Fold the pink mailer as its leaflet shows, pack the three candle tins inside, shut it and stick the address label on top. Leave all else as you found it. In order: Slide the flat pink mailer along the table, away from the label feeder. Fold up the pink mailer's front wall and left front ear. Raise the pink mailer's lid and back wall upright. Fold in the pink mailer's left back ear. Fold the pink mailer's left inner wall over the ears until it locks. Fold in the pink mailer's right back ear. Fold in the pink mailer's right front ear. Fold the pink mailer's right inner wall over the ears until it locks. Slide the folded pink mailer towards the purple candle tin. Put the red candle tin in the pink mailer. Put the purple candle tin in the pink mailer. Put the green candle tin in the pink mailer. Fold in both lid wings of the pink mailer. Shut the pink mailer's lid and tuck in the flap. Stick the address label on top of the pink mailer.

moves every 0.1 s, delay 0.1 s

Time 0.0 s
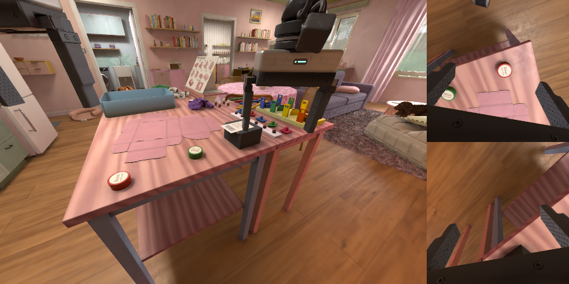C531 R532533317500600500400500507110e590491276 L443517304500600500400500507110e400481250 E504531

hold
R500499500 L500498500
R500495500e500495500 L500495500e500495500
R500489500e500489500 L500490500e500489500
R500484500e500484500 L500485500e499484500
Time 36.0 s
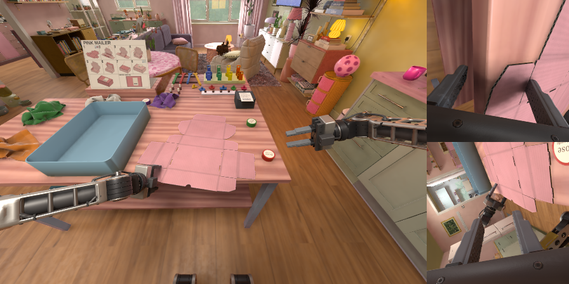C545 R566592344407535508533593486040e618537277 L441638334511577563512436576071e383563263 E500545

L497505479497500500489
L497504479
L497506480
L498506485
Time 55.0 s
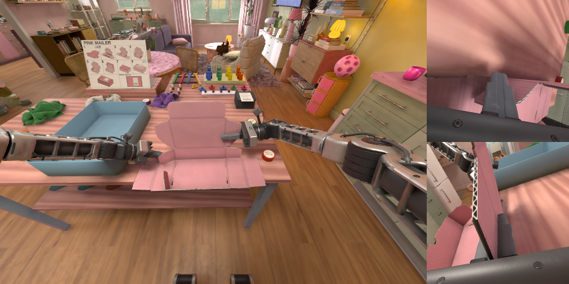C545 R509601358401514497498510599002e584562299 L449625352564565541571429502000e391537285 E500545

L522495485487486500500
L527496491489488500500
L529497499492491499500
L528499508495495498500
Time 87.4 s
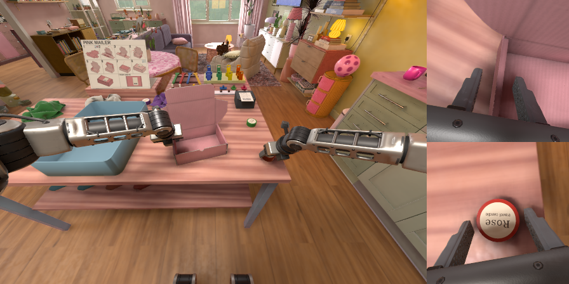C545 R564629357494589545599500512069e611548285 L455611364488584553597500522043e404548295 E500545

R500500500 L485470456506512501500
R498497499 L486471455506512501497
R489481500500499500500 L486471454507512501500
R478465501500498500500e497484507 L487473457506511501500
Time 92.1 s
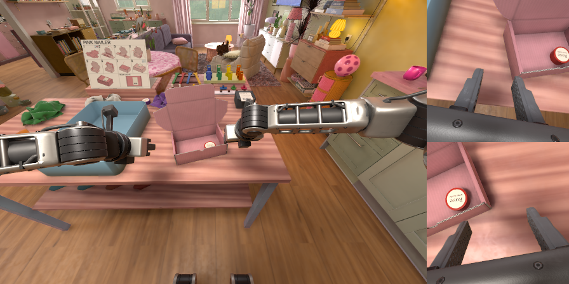C545 R526599350497583555600499507076e595537299 L445590334503574568600500495040e379538267 E500545

R553482469507513500500
R549483471506512500500
R531489482504507500500
R511496494501503500503
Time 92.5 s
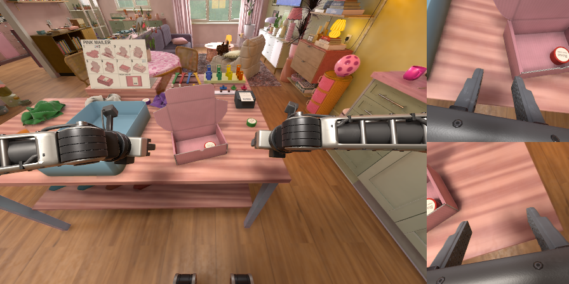C545 R549591337507577563599500488076e613535284 L445590334503574568600500495040e379538267 E500545

hold
hold
hold
hold
B500500502
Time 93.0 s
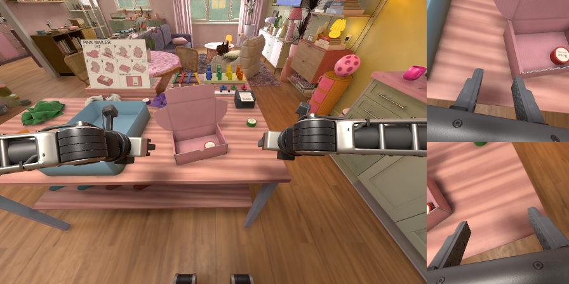C545 R551590335509577563599500486079e615535282 L445590334503574568600500495040e379538267 E500545

B500500508
B500500516
B500500524
R499500500 L499500500 B500500532
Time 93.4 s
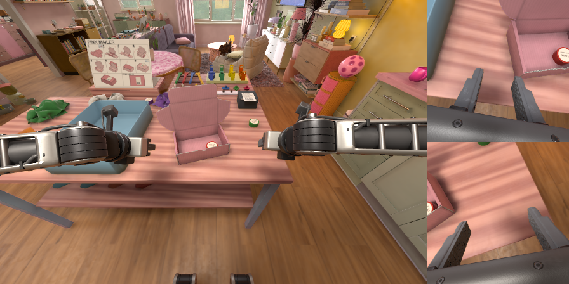C545 R551590335509577563599500486079e615535282 L445590334503574568600501495040e379538267 E500545

B500500540
B500500548
B500500554
R499500500500499500500 B500500560
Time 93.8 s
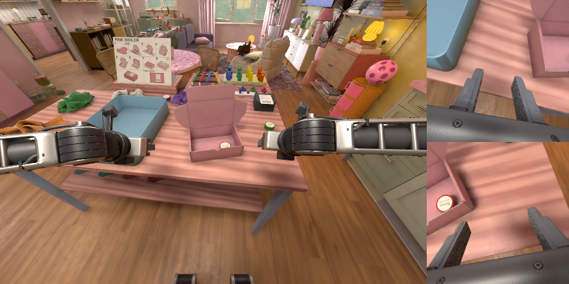C545 R551590335509577563599500486079e615535282 L445590334503574568600501495040e379538267 E500545

B500500565
L499500499 B500500570
R500500500 B500500573
B500500577
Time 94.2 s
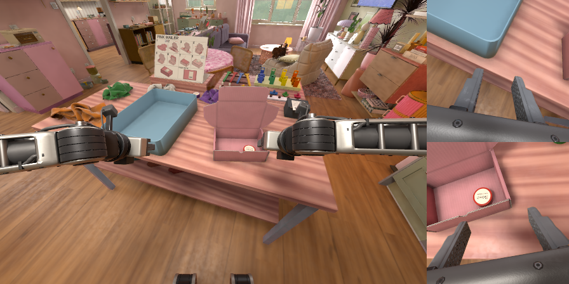C545 R551590335508577563599500487079e615535282 L445590334503574568600500495040e378538267 E500545

B500500579
B500500580
B500500581
B500500581
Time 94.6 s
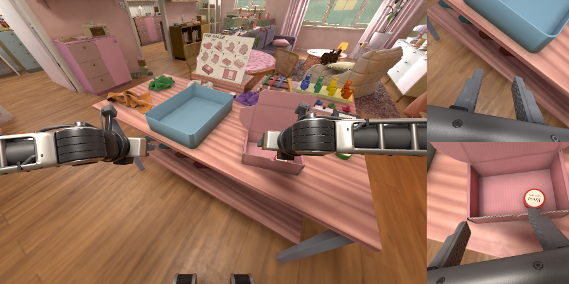C545 R551590335509577563599500487079e615535282 L445590333503574568600500495040e378538266 E500545

B500500579
B500500577
B500500574
B500500570
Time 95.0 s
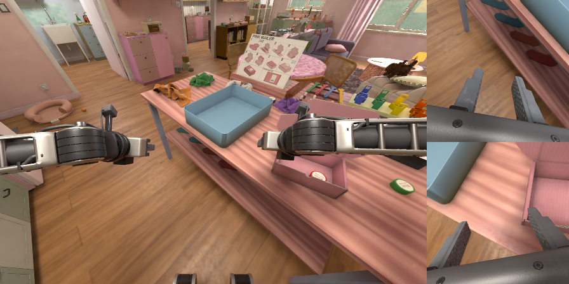C545 R551590335509577563599500487079e615535282 L445590333503574568600500495040e378538266 E500545

B500500566
B500500561
B500500555
B500500548
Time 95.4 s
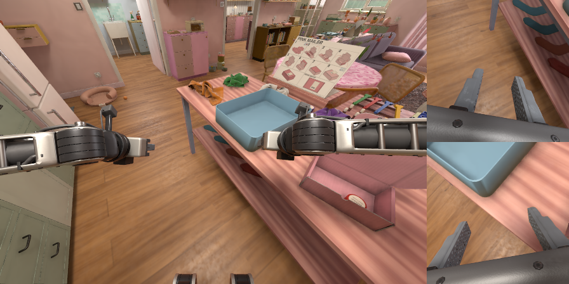C545 R551590335509577563599500487079e615535282 L445590333503574568600500495040e378538266 E500545

L501500501 B500500541
R501500500 B500500533
B500500525
B500500517
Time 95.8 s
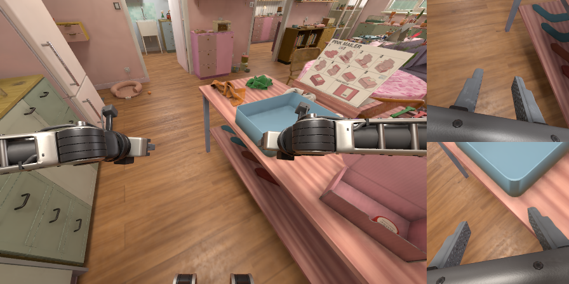C545 R551590335509577563599500487079e615535282 L445590334503574568600500495040e379538267 E500545

R501500499 L501500500 B500500509
B502500502
B509500499
B518500498
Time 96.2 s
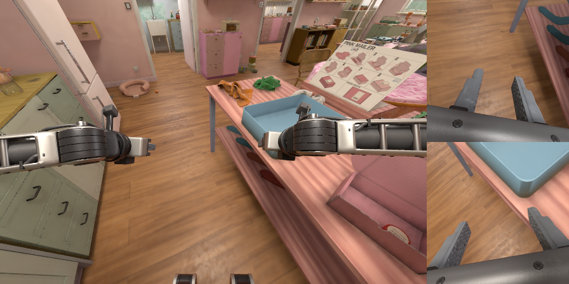C545 R552590335509577564599500487079e615535281 L446590334503573568600500495040e379538267 E500545

B528500498
R500501501500501500500 B537500497
B544500496
B551500495
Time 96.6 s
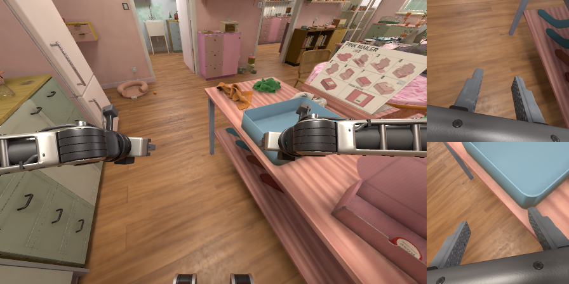C545 R552590335509577564599500486079e615535282 L445590334503573568600500495040e379538267 E500545

B557500495
B561499494
B564499494
B567500494
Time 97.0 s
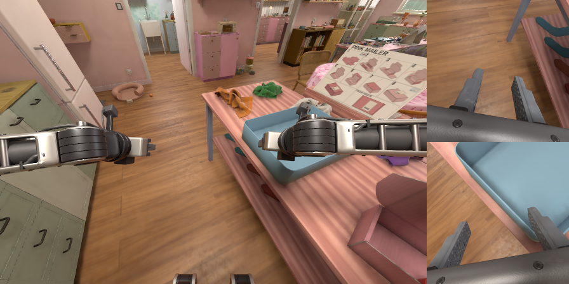C545 R552590335509577564599500486079e615535281 L446590334503574568600500495040e379538267 E500545

B568500494
B567500494
B564499494
B561499494
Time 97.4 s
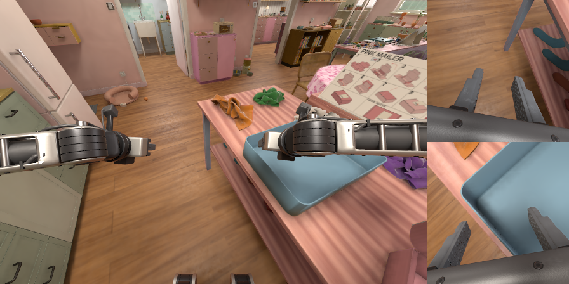C545 R552590335509577563599500486079e615535281 L446590334503574568600500495040e379538267 E500545

B556500494
B551500495
B544500496
B536500497
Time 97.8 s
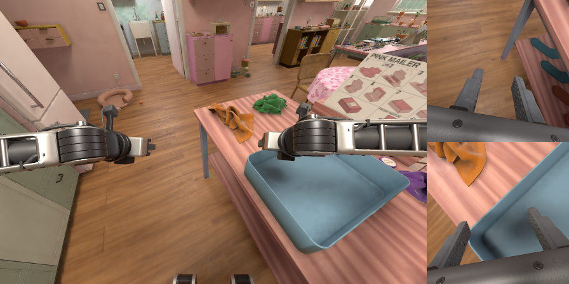C545 R552590335509577563599500486079e615535281 L446590334503574568600500495040e379538267 E500545

B527500497
B518500498
B509500499
hold
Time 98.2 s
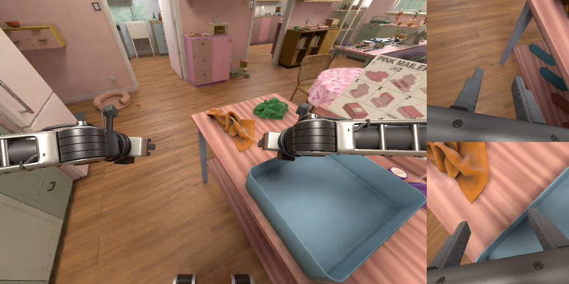C545 R552590335509577563599500486079e615535281 L445590334503574567600500495040e379538267 E500545

hold
hold
hold
R504501500500501500500
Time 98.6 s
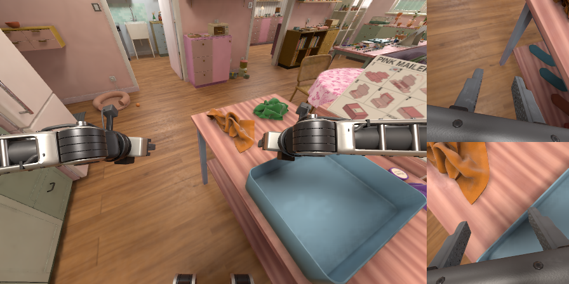C545 R552590335509577564599500486079e615535282 L445590334503574568600500495040e379538267 E500545

R527502501500505500500
R551504502499509501500
R561505503499512501500
R562505503499512501500
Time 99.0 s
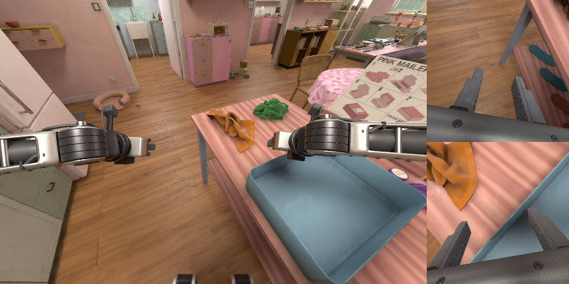C545 R563591335513577562598500479079e621535273 L446590334503574568600500495040e379538267 E500545

R561505502499512500500
R562505501499512500500
R562505501499512501500
R562505500500512501500
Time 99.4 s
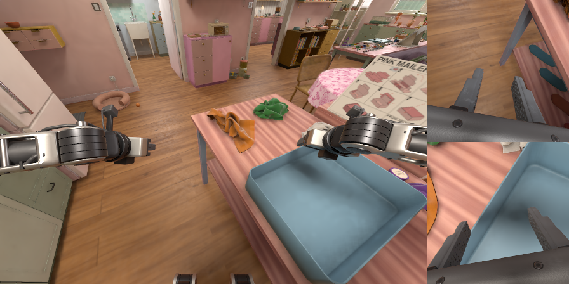C545 R590593336524578558592501461079e628535256 L445590334503574568600500495040e379538267 E500545

R561504500500511500500
R561504499500511500497
R561505499500512501500
R561506498500512501500
